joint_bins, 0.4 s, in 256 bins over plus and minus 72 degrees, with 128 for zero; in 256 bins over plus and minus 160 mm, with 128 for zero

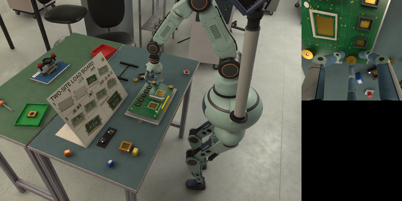R joints 4 19 123 1 31 26, 382 -27 48, 0 0 -100, 85 -52 0, 41, tips 0 -29 146, 25 14 146, -25 15 146. Torso joints 275. Base. Camera 160 1122 987, 15 -71 -68, -98 -21 1

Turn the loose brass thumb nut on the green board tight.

128 128 128 128 128 118 56 128 132 128 124 125 128 131 126 128 128 128 128 128
